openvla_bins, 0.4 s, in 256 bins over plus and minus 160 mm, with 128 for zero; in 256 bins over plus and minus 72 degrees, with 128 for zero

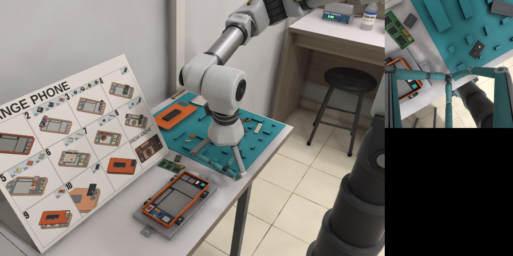R 90 125 914, 7 73 68, 100 -3 -8, 16, tips 0 -15 167, 13 8 167, -12 7 167. Base. Camera 626, 3 -83 -56

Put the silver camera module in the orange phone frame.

128 128 128 128 128 128 2 128 128 128 128 128 128 128 128 128 128 128 128
